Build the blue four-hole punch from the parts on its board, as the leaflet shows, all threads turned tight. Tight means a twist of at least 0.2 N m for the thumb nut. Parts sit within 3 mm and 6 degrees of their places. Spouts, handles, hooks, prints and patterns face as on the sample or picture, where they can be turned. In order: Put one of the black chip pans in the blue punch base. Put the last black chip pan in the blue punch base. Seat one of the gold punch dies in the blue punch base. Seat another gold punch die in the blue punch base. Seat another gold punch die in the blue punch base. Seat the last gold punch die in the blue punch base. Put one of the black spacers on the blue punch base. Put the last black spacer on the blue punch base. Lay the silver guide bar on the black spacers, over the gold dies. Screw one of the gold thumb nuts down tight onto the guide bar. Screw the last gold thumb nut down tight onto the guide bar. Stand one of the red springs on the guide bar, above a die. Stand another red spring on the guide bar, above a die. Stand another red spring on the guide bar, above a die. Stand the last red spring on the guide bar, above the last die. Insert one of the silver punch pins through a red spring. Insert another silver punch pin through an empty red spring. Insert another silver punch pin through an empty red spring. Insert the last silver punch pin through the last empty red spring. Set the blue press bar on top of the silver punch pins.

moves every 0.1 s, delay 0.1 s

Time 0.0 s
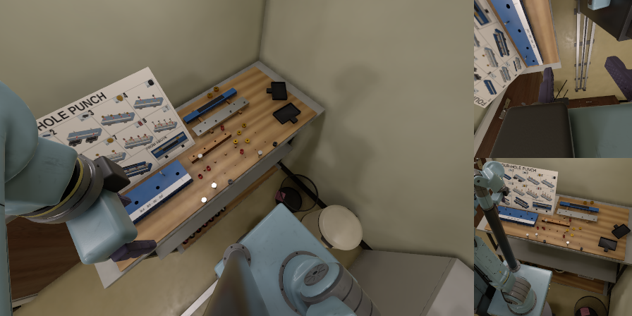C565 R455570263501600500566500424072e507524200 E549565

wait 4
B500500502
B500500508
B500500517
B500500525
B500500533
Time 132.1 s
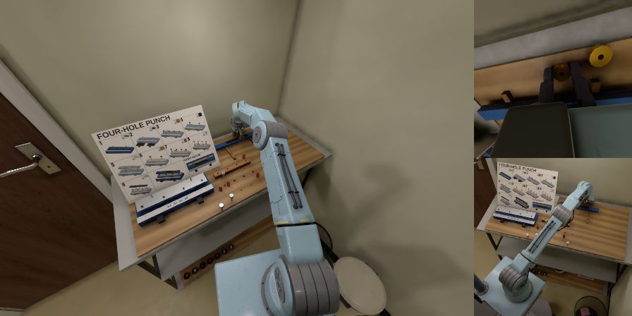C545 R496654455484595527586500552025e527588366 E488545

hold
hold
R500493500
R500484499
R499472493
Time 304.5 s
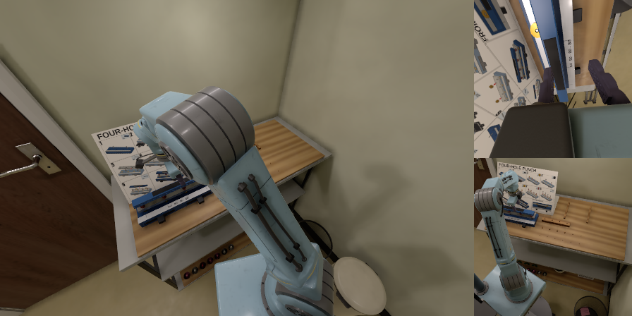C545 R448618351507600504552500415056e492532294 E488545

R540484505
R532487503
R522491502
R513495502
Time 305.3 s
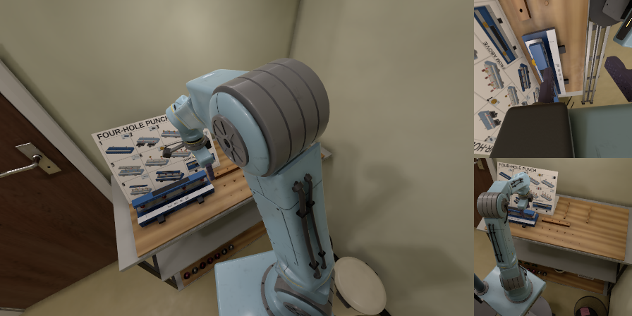C545 R470609353507600504552500415072e507524290 E488545

hold
hold
hold
hold
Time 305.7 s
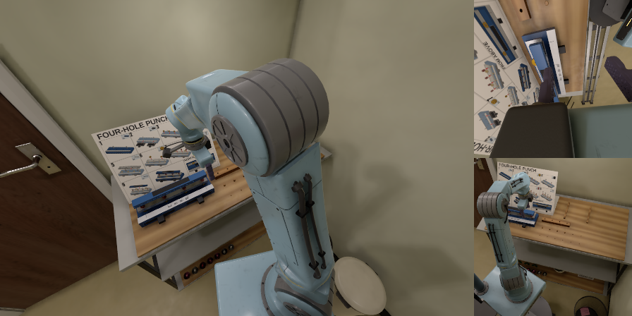C545 R470609353507600504552500415072e507524290 E488545

hold
hold
hold
hold
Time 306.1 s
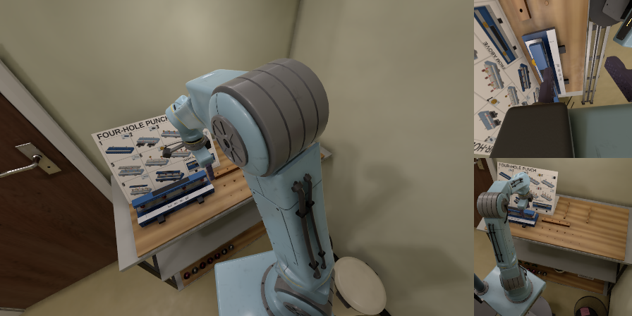C545 R470609353507600504552500415072e507524290 E488545

done
